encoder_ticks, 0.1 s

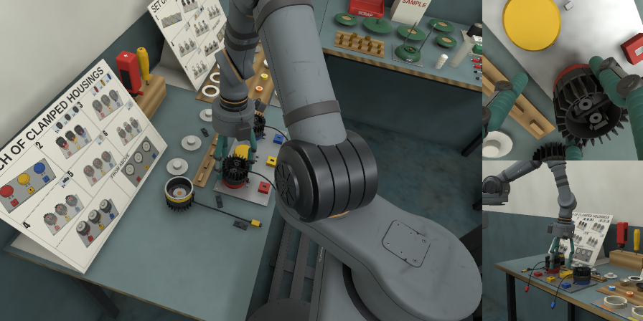R joints 23 31 51 113 -7 27 -160, 379 -303 843, -8 12 -99, -99 -15 7, 82. Torso joints 823. Base. Camera 272 209 1521, 10 -62 -78, -96 -28 10
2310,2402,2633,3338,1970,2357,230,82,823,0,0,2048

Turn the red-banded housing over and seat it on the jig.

2310,2403,2646,3334,1973,2348,231,70,823,0,0,2048
